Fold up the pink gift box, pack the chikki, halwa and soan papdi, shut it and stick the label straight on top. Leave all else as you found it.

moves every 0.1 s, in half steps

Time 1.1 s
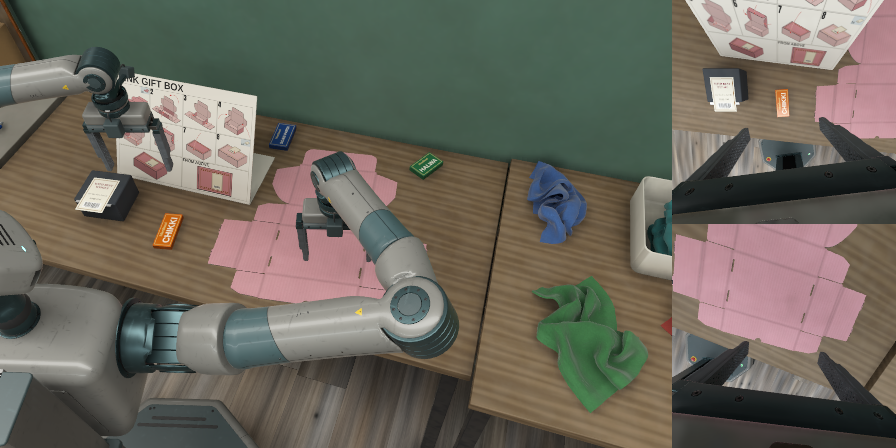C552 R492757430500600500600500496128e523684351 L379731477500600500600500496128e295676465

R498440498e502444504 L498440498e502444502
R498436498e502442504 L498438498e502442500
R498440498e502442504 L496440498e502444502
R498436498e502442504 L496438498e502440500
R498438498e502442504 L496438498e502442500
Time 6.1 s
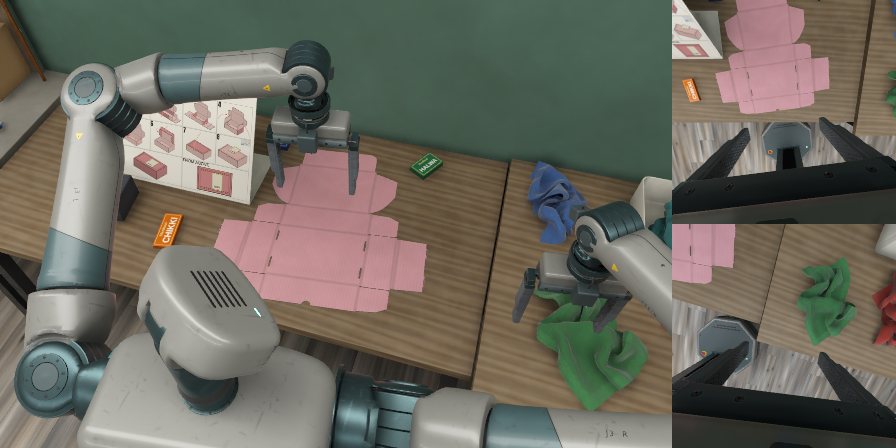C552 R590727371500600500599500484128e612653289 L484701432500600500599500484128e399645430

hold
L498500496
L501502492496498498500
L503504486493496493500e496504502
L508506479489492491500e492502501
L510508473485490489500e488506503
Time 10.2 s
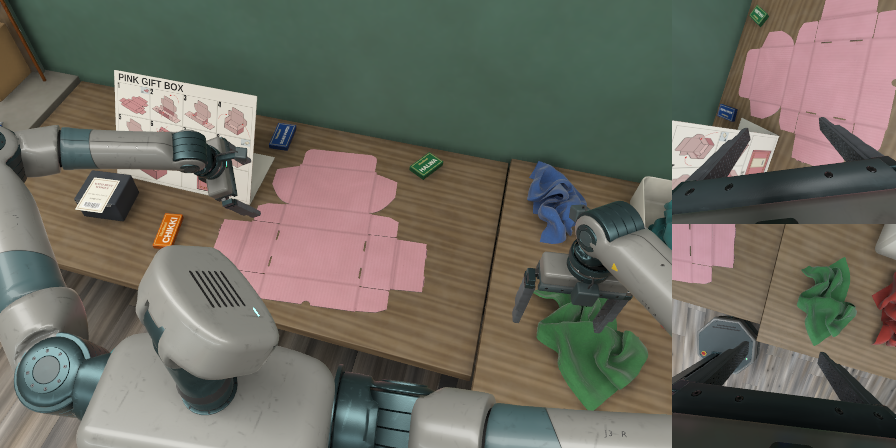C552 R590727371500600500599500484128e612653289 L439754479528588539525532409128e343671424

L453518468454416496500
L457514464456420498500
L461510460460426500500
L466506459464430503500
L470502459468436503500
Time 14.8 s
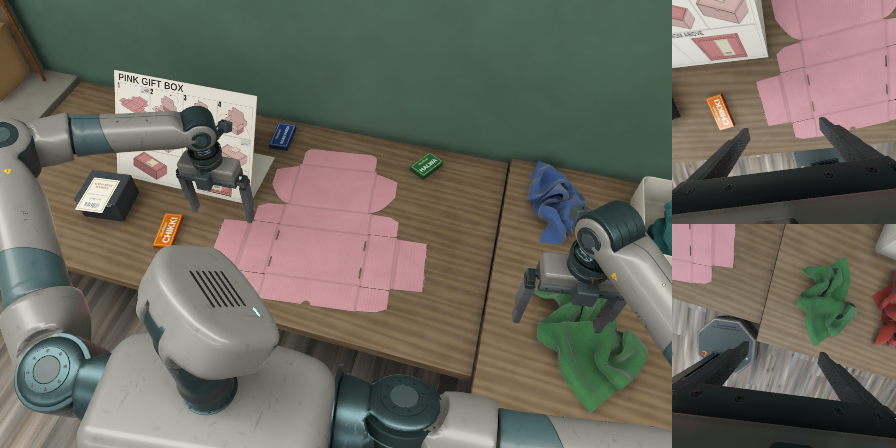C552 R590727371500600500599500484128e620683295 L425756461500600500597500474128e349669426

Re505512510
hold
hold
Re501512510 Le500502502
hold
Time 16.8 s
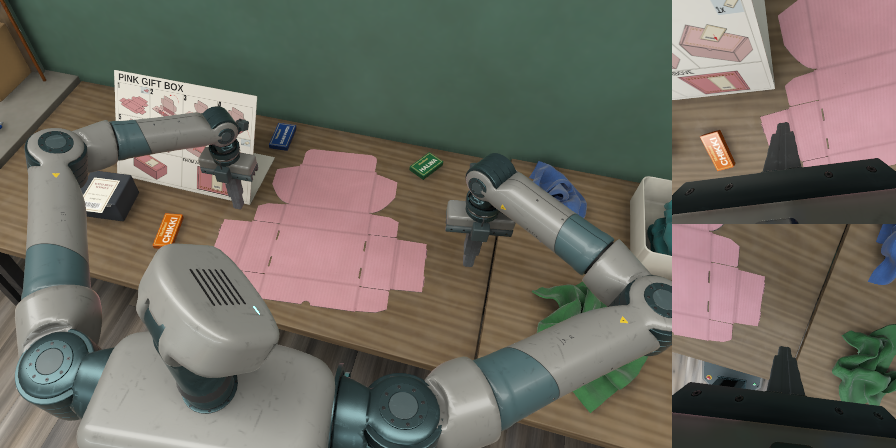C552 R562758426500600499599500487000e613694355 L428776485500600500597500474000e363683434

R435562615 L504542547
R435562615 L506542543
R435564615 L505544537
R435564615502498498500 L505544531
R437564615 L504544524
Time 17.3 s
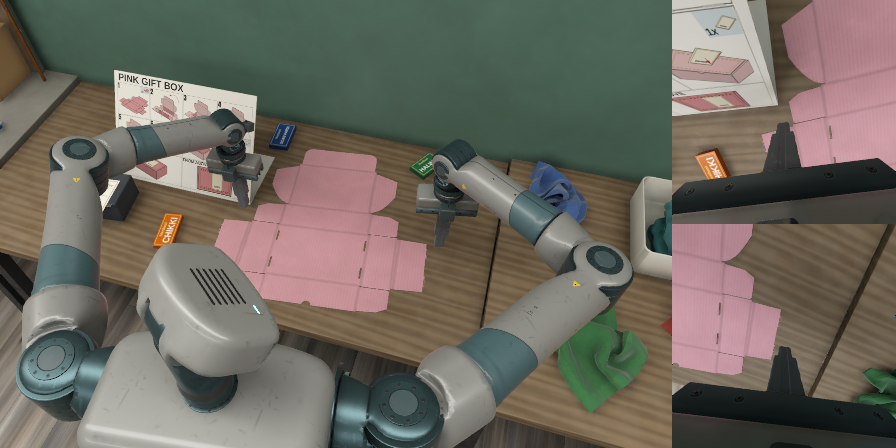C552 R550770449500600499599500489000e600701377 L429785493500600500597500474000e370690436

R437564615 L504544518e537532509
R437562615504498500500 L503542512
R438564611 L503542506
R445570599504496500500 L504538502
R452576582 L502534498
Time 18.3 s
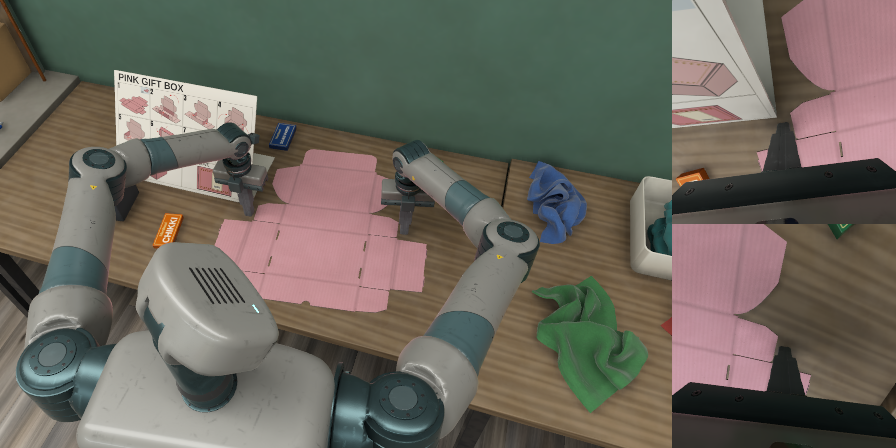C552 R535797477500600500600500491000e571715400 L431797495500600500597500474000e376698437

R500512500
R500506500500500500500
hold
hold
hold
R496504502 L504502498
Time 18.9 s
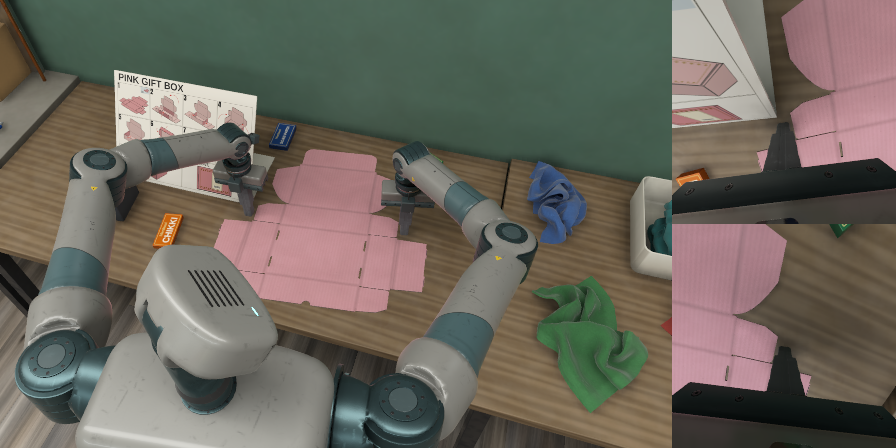C552 R535797477500600500600500491000e571715400 L431797495500600500597500474000e376699437

R492502503 L508500499
R486500505 L512500499
R481500506504500500500 L516500497502500500500
R484498505516500499500 L514498499514500497500
R488496501530500499500 L510496499531500493500
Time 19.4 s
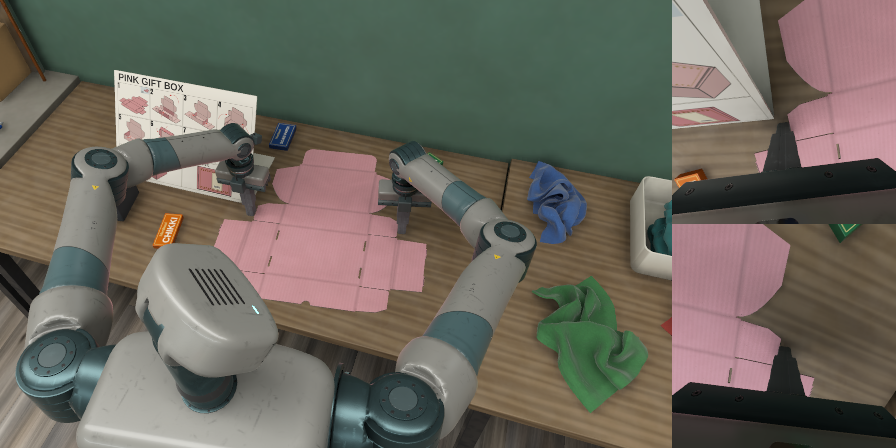C552 R533797478501600503600499491000e570715401 L432797496500600503597501474000e377698437

R492496499544500498500 L506494497543500488500e431476486
R494494499550500499500 L506494497549500486500
R492494499552498499500 L506494497550500484500
R492494499550498499500 L506494497548502484500
R492494499550498499500 L506494497548502484500e447510481
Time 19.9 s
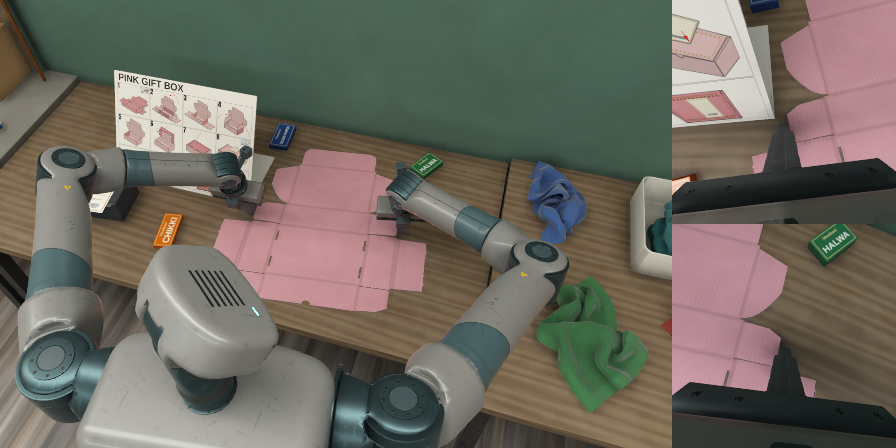C552 R533796478504593535600499491000e583717391 L432796496507593535597502475000e363694434

R492494499550500501500 L508494497546502484500
R488492499539500514500 L510492495532500475500
R486490499526500528500 L513490493515500465500
R484488499516498542500 L517488493502502456500
R480484500512498549500 L519484494494502451500e441520469
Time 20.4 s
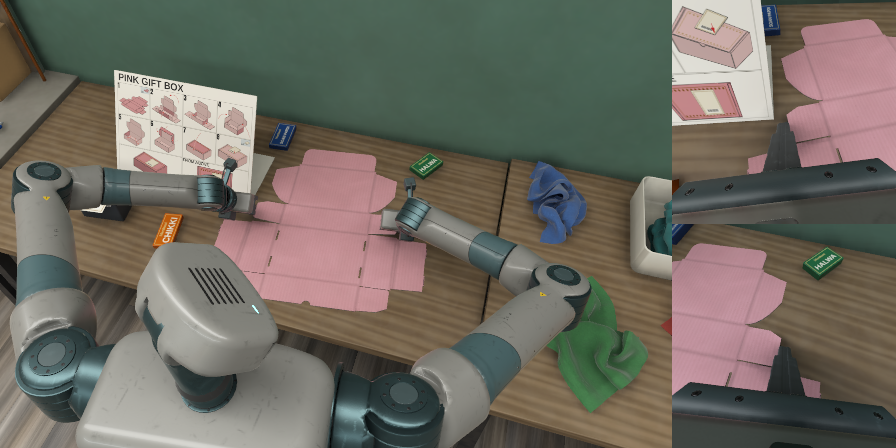C552 R533795478494584554599513490000e591722380 L433795496523584549596488475000e351698429

R476480500509498551500 L523480494493502447500e445518469
R474476502507498551500 L525476492491502449500e458510476
R470468501498496544500 L529468493484504458500e483482492
R466462503487494535500e503474510 L531464493476506472500e511456511
R455456506476490526500 L543456494469510485500e538448526
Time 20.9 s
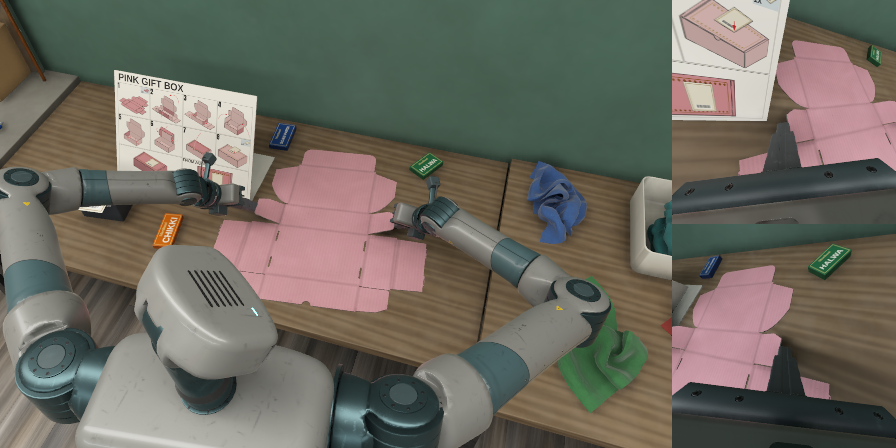C552 R530790479471579554591540491000e597722373 L436790495546579541589460477000e342698425

R435452510464488517500 L567450492462512497500e565462538
R418454515457484510500 L583452491457514504500e588478546
R408460516453484508500 L596462485453518508500e608500550
R403482511451482506500 L600482479451518508500e624518549
R403508511451482506500 L598508477449518507500e644542549
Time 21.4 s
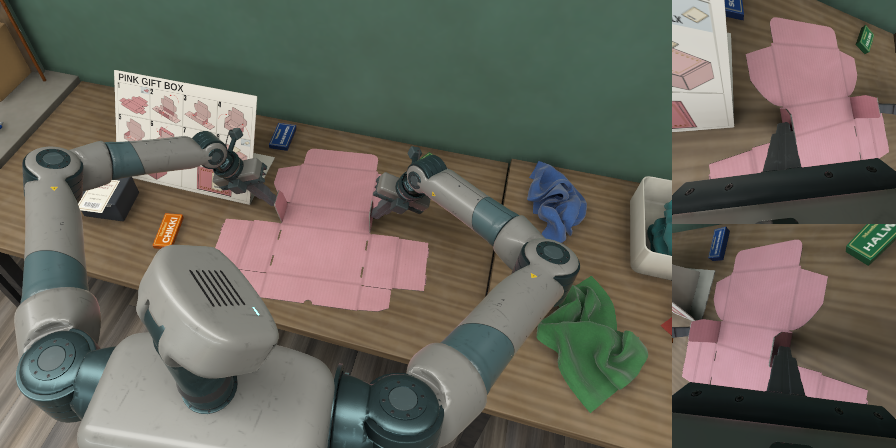C552 R514784482461588527589543488000e586715389 L451784493545588512588457481000e358693432

R411528510455484506500 L590530478455516506500
R423544507465490505500 L576544481466510503500
R442550503480496504500 L558552483480504502500
R460546500 L539548487
R476538498 L525538492
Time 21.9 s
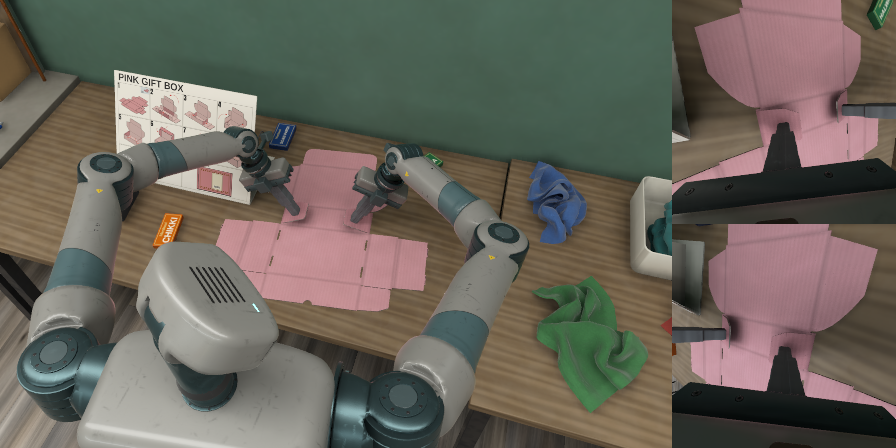C552 R502792484457590508589544485000e567718402 L464793490543590492589456484000e378702437

R488524499 L512524495
R498502498498500498500 L500500498500500502500
R516464495499500490500 L482462500501500510500
R541436492496500480500 L457434504502500520500e497436506
R577420487495500467500 L421420511505500533500e493408505
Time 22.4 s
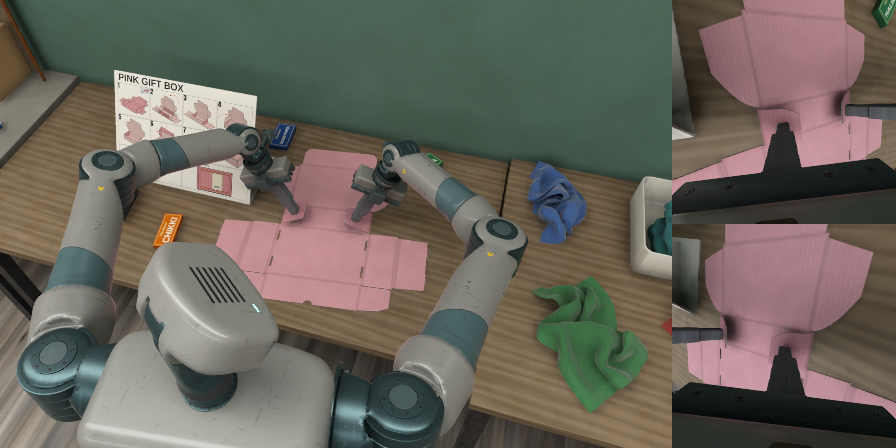C552 R504789484462592507591539484000e567716403 L462789491538592493591462484000e380700438

R595430466493502461500 L400430499507500539500
R585460431495504465500 L397460461505498535500
R564488395495504471500 L407488421503496528500
R542506371496506478500 L420504390502494522500e426450479
R533512360496506482500 L425510379502494518500e430452478
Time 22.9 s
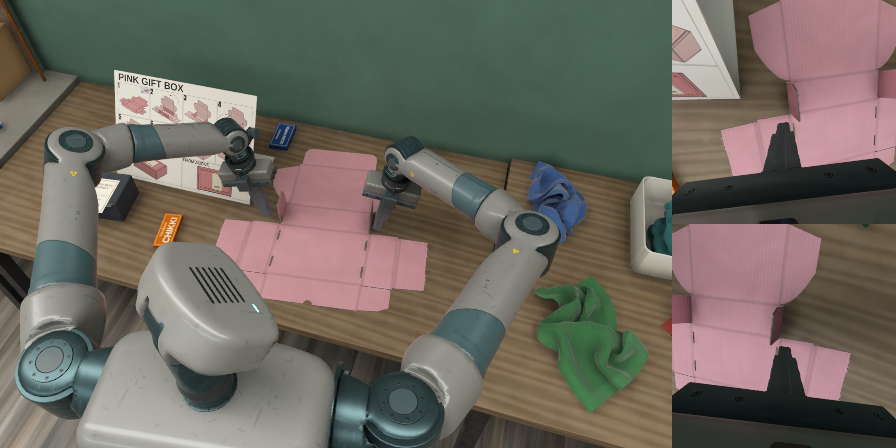C552 R517784468482598504596519481000e578705398 L444783481518598497597482485000e370685436

R529512356495506484500 L425512373502494518500e436454476
R529514354495506484500 L427514371500494518500e444458477
R529514354495506484500 L427516371500494518500e444476477
R529516354495506484500 L427516371501494516500e436500474
R527516356493506483500 L427516371501494516500
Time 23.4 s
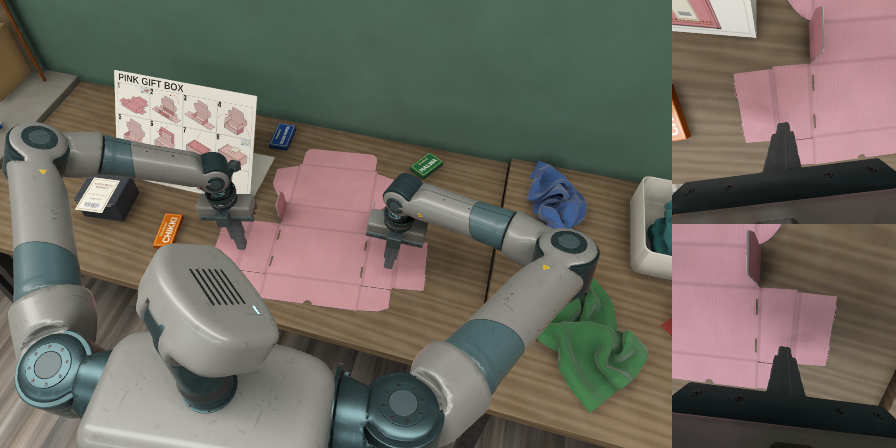C552 R523787441493600503597507476000e591704386 L430787457507600500599493489000e357677431

R524524368493504485500 L432524381501494516500e440530476
R519542395495504488500 L446542407e457546484
R513552427 L464552436499498510500e478552494
R508544459 L481544464
L491524483
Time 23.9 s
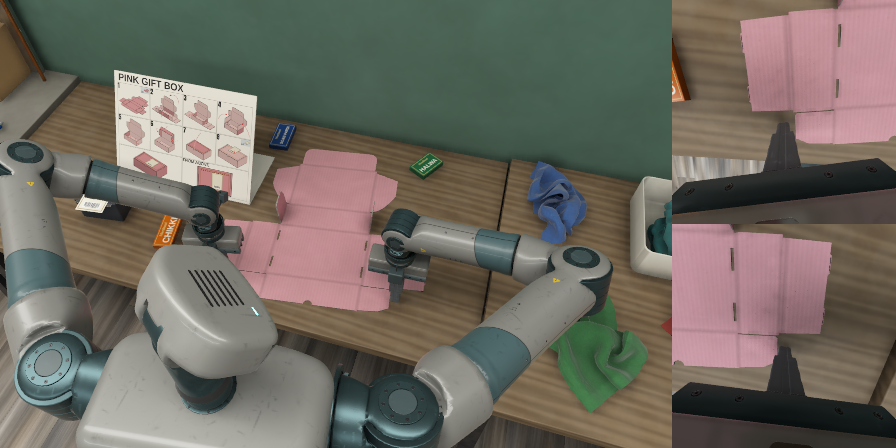C552 R526794424500600500597500474000e596707380 L421794442500600500600500491000e349684428

hold
hold
hold
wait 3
R498496498
L502498498
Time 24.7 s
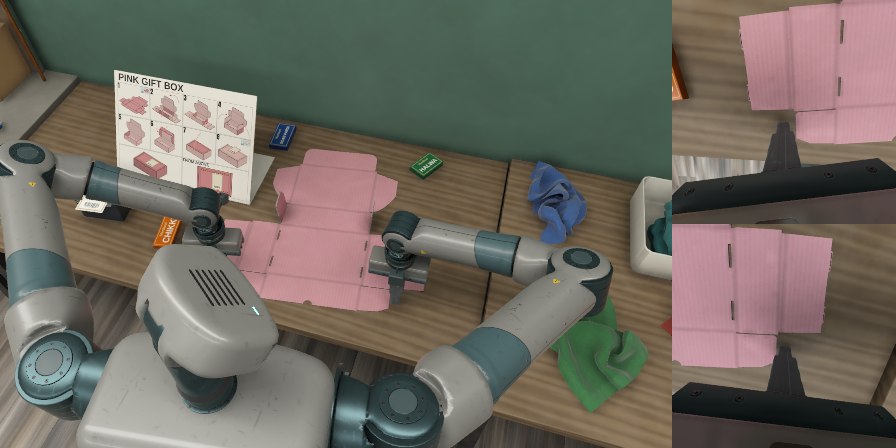C552 R526795423500600500597500474000e596708380 L421795442499600500600501491000e349685428

hold
hold
hold
R502508502 L506508499
R504516504 L510516499500498498500
R502518504500498498500 L512518497
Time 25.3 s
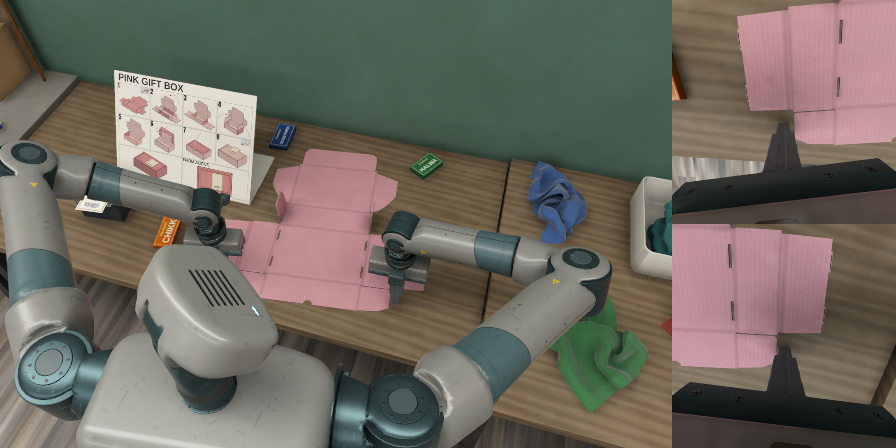C552 R526795424500600500597500474000e596708380 L422796442500600500600500491000e350685429

R496514504 L512512497
R490506501 L512504497
R488500501498500500500 L512500497498500500500
R490498499486500505500 L510500497486500501500
R492496499469500507500 L508498499470500503500
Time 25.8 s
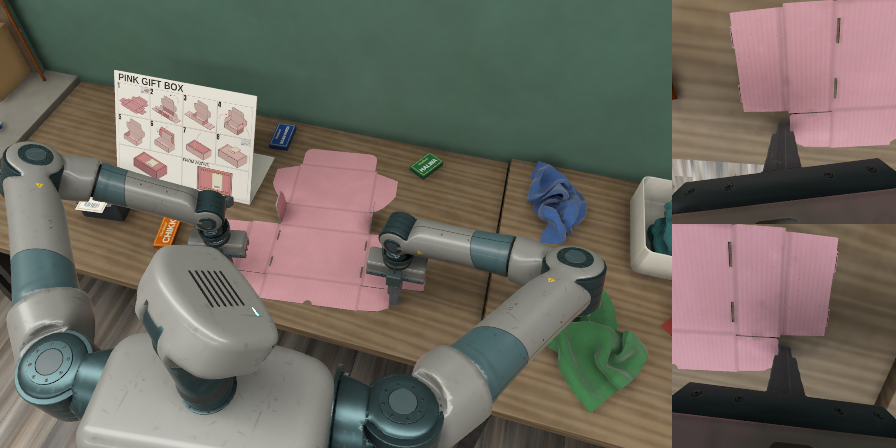C552 R525797424500600498597499475000e594709381 L423797442500600498600500492000e352687430

R494496499457500510500 L506496499458500502500
R494494499453500512500 L506494499452500502500
R492494499451502514500 L506494497450500501500
R492494499451502514500e452512542 L506494497450498501500e550538521
R492494497450502516500 L509494495450498501500
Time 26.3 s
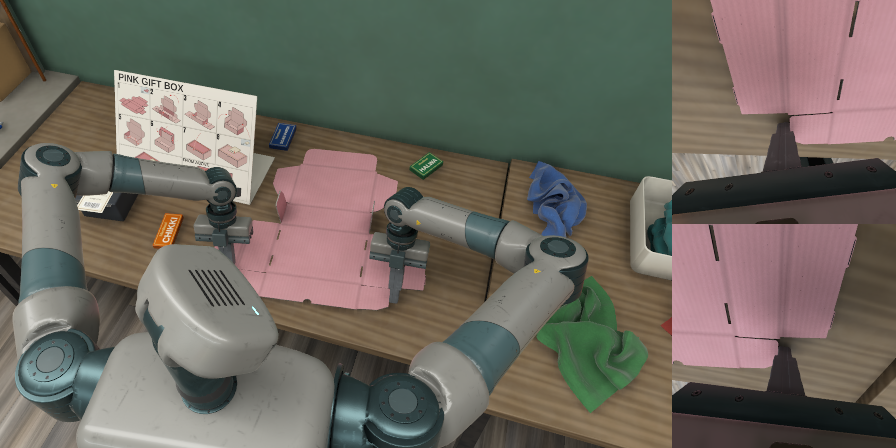C552 R525796424493595468597498475000e588710388 L423796442496595468600502492000e358691433

R490494497454500516500 L509494495450500497500
R488492497470500525500 L511492493461500484500
R486490499485500535500 L513490493474500472500
R484488499498500544500 L517488491486500459500
R482484498506502549500 L519484492490500451500e446534475
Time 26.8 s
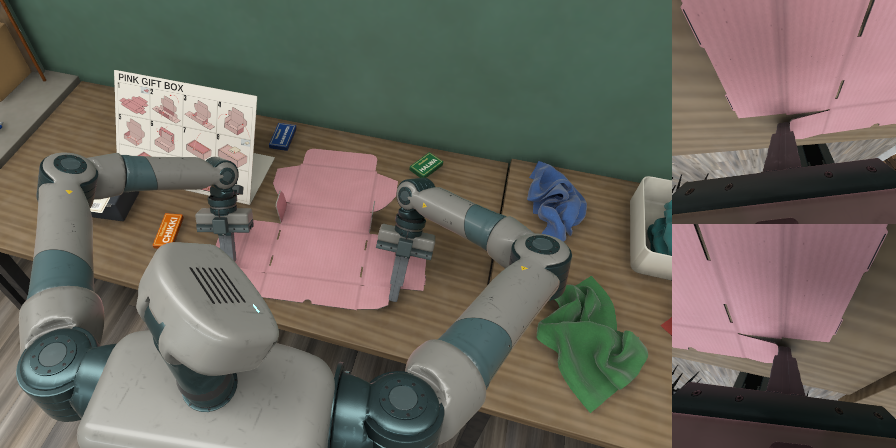C552 R524795424479584450596509475000e585714390 L424795441503584446599491492000e361699433

R478480500509502553500 L523482492491498447500e448536475
R476478502511502551500 L525478494495498447500
R470468503520504542500 L531468495506496454500
R459456504532508529500 L539454493521492464500
R437446508541512514500 L561446489537488473500
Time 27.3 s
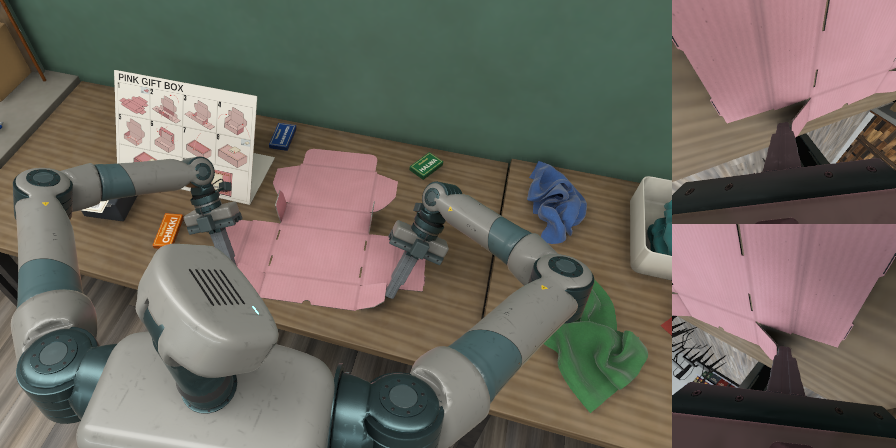C552 R520790425455579458589539477000e592717381 L428790441528579445592461492000e349702428

R423446509546516500500 L576446485546484484500
R411456512549516494500e521468486 L588456482549482490500
R405476511549518492500 L594476480549482492500
R405504511549516492500 L594504482549482492500e517466512
R409526512549516494500 L592524484547484492500e532482519
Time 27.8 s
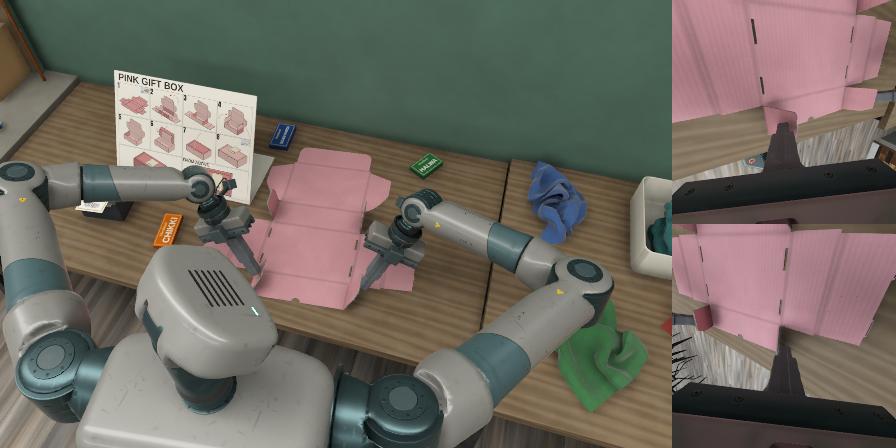C552 R505784427455589489589542481000e597713377 L444784438539589476590458489000e343694426

R421540509538510497500 L580540485537490491500e540502522
R435548506526506498500 L564546486525496492500e544518522
R453548504 L543548490
R470544503506500501500 L529542493
R484530501 L514530495
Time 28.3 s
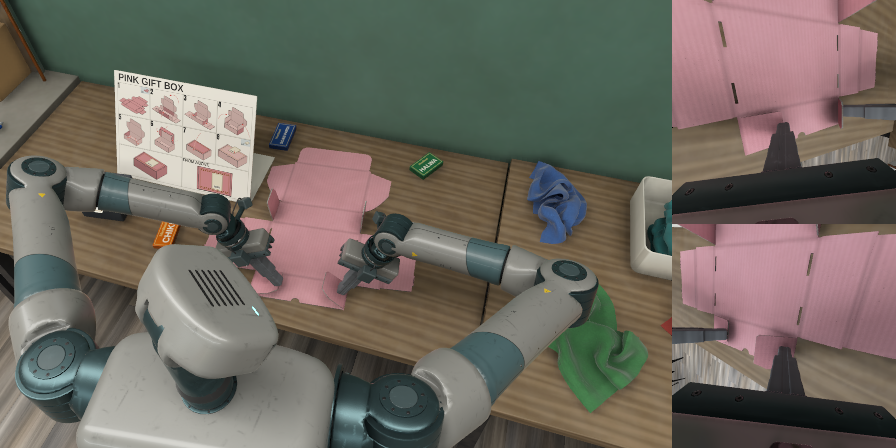C552 R493793429457590507589543484000e593718380 L456793436543590492589456485000e351696429

R496512500 L504512496
R512474495499500492500 L490480499501500508500
R533440493497500484500 L470448501503500516500
R567422488495500469500 L435428508503500530500
R598424487495500461500 L402426517507500539500e487408493
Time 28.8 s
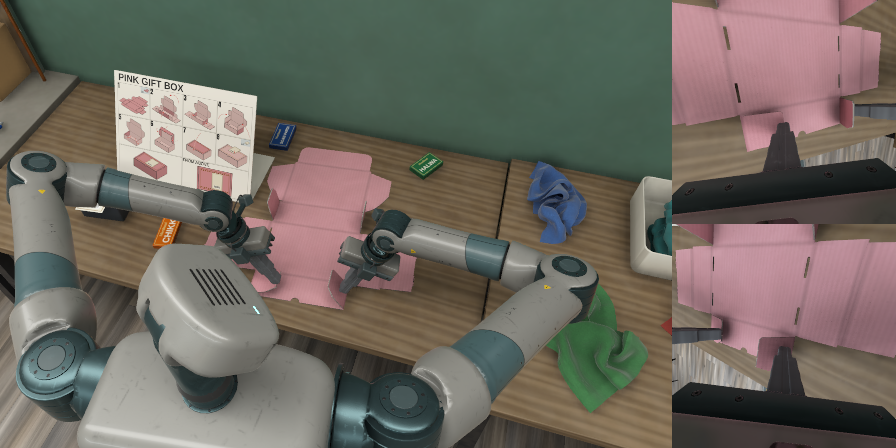C552 R496788429463593506591538484000e593714381 L453788437537593494591462484000e351691429

R620452503495498461500 L384452540507502539500e487426491
R630482528495496467500 L382482566505504533500e483454488
R636506550494494473500 L386506588504506526500e479480488
R635516560496492478500 L389516598504508524500e483492490
R635518564498492478500 L389518600504508522500e490502495
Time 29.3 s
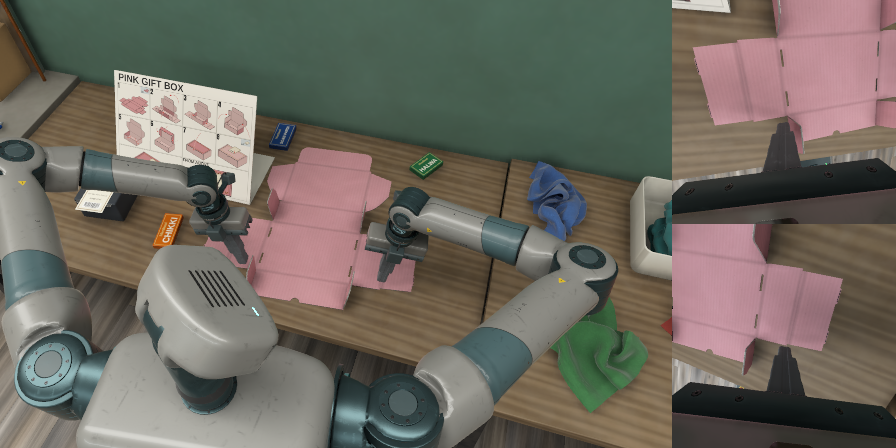C552 R520784434483599502597517486000e597705379 L431784449517598497597483481000e347681427

R635518562498492478500 L389518600504508522500e494504497
R635518560498492478500 L391518599504506522500e498508500
R631522560498492478500 L395522597506506521500e508508505
R606538550500494482500 L415540579505506516500
R577552535499496486500 L437554557505504512500
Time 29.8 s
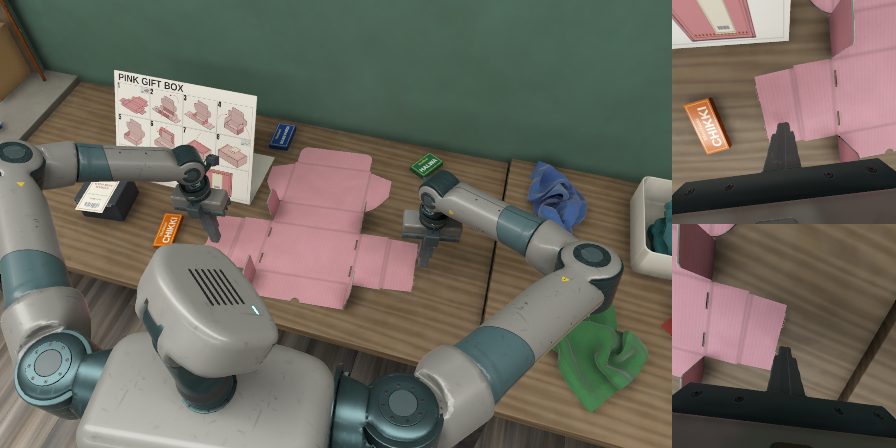C552 R545789445496600500600504491000e598703379 L411789468504600499597496476000e346682427

R545548518 L463548533
hold
hold
hold
hold
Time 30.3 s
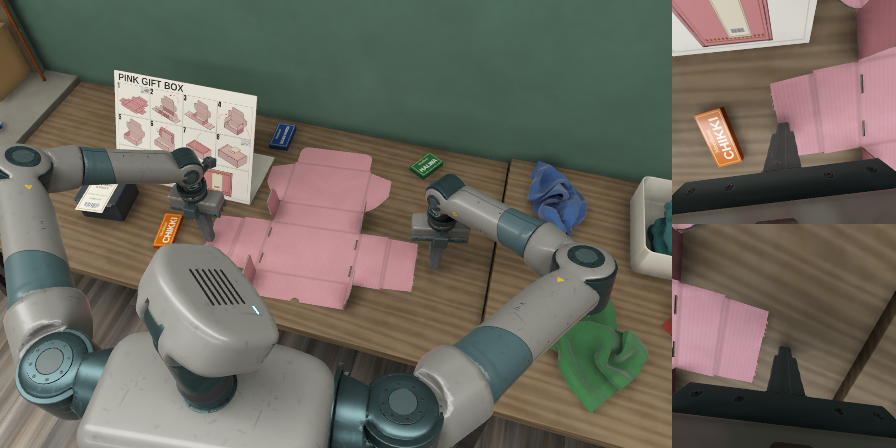C552 R551795448500600499600500492000e597705379 L407795473501600500597499475000e347686427

hold
R470498497502504500500 L479498512500504502500
R444498495502506500500 L462498525500508502500
R442500495502506500500 L460500524
R460504496 L472504516
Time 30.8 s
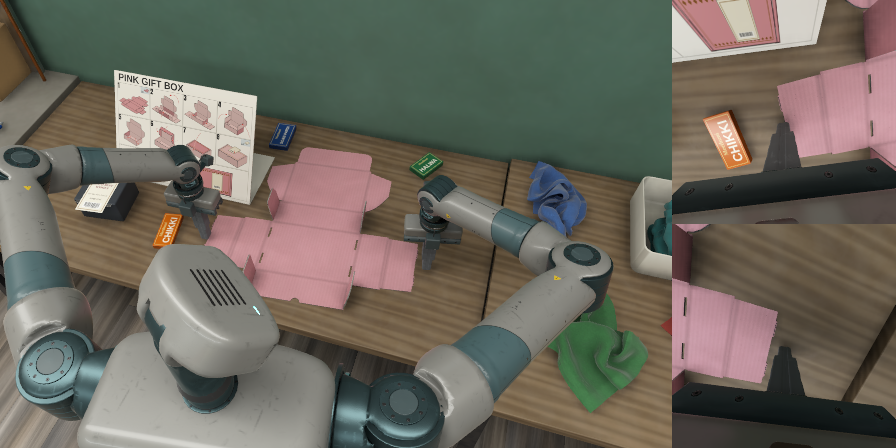C552 R545795447500600500599500490000e595706381 L403795475500600500596500472000e346687427

R484510497 L487510507500502500500
R496514498 L498514502
R498514498 L502512498
R494508499 L506508497
R490504499 L509502495
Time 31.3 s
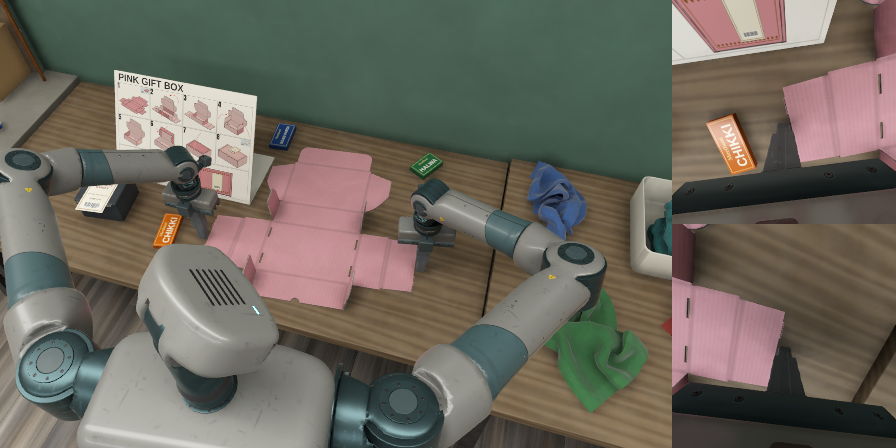C552 R543797447500600500599500489000e594708382 L402797477500600500596500472000e346688427

R486500501502500498500 L512500495502500498500
R488500501514500497500 L510500497514500495500e490496495
R490498501530500497500 L508498497529500493500
R492496501543500496500 L506496497541500488500e445500467
R492496501551500497500e539510451 L506496499547502486500e430522455
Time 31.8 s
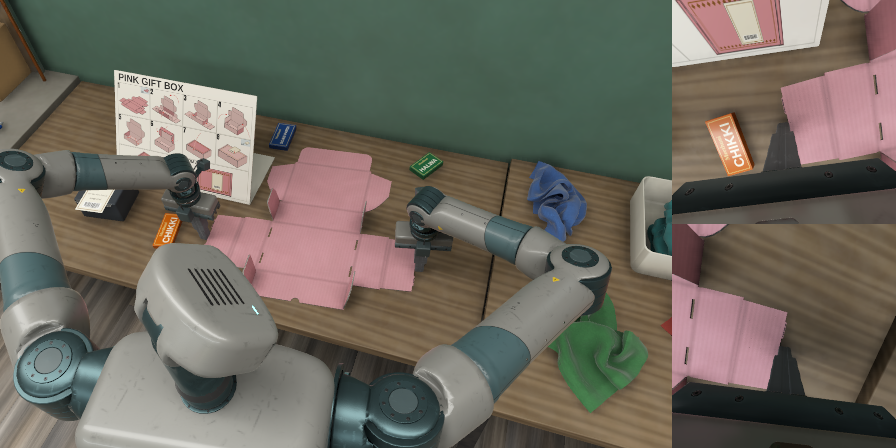C552 R542797448503599512599498488000e596707379 L403797476502599512596502472000e342687425

R492496501551500497500 L506496499550502484500
R492496499552498499500 L506496499550502484500
R490496501552498499500 L508496499550502482500
R490494501550498501500 L508496499546502480500
R488494501539500514500 L510494499531502473500
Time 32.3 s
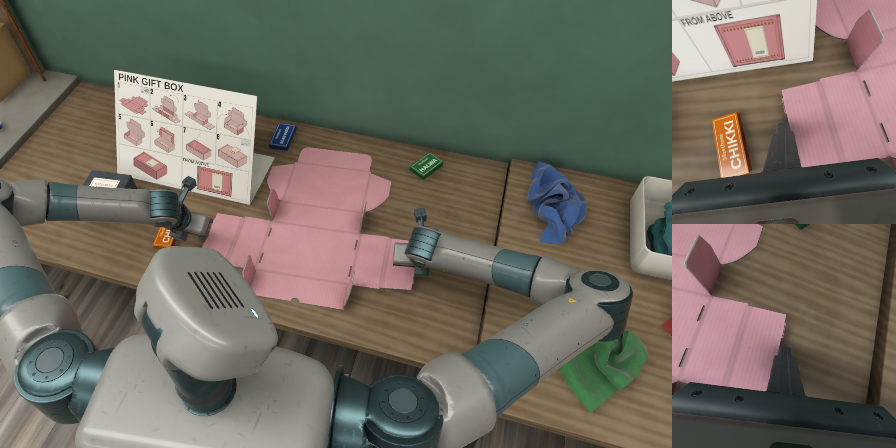C552 R542796448507589545599499487000e603712369 L403796476511589543596502472000e328694415

R486492501526498528500 L512492497513502465500
R486488501516498542500 L514488495500502456500e456508456
R484484501512498547500 L516484495494502451500
R482480500511498551500 L521480494493502447500
R480474502509498551500 L523474494491502449500
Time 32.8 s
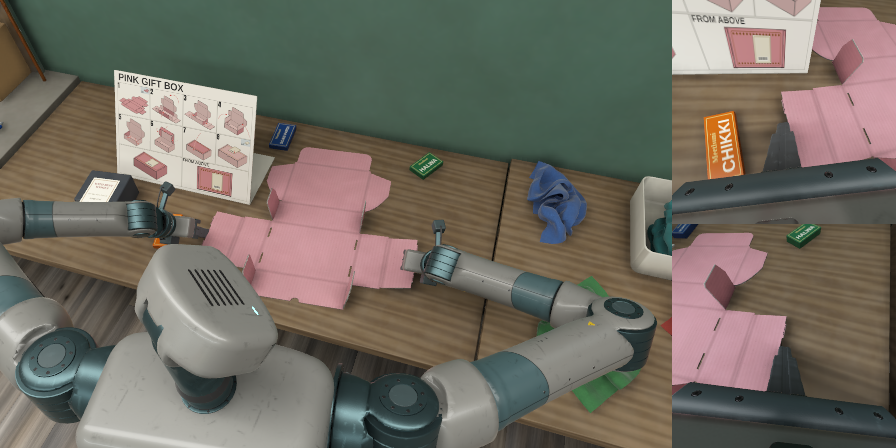C552 R541794448488582556597522488000e609713356 L404794476533582546593478472000e318697406

R478462502502496544500 L523462494486502459500
R478448502493494534500 L524448496480504472500
R476438504484492527500e506470503 L524438498476506482500e516434520
R465424507474490520500e494436540 L536422497471510491500e524446526
R445406513465488515500 L557404491464512499500e537456537
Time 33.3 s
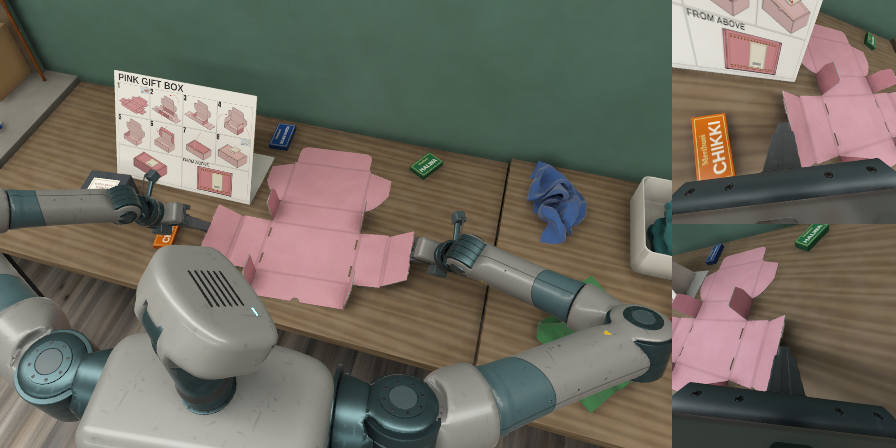C552 R538786449469579552590543488000e612708352 L407786476549580535587457476000e317689405

R418396517459484510500 L584394483457516504500
R396396519453482508500 L607394475453520508500
R380410517451480508500 L621408473451520510500
R372428519449480509500 L631426470451520510500e628464598
R388448514457484508500 L615448472457516508500
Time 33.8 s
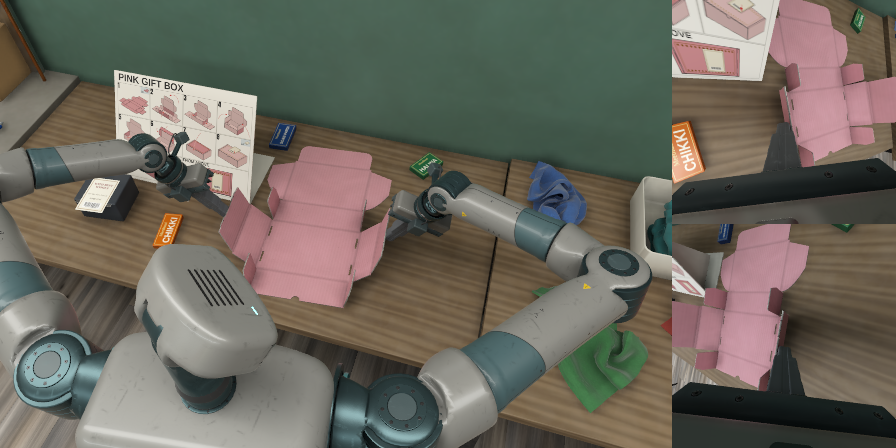C552 R520768453459588524588545485000e602696374 L425768473547588505587455479000e332680418

R419468509469490505500 L580468479469510505500
R478488498482496496500 L521490490483504511500
R539506487489500483500 L460506502494502520500
R586526480493500471500e505482494 L413526512503500530500e508484503
R613544476491500463500e509482493 L386544518507500537500e504484500
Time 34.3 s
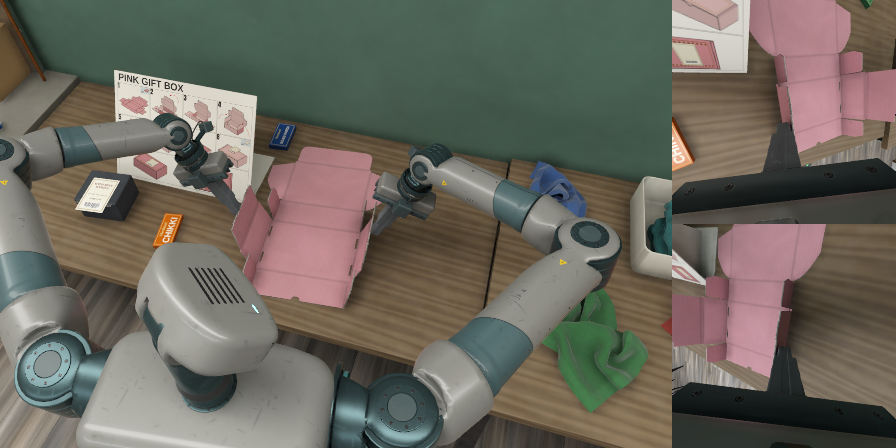C552 R516766454462592508590538482000e596693383 L429766471538592492590462481000e342677424

R619564477492500459500e502486498 L382564521508500543500
R612580478492500455500e493498507 L386580520508500545500
R596568481493500463500 L406568518507500537500
R574542485496500476500 L427542511506500525500
R547490488 L453490508
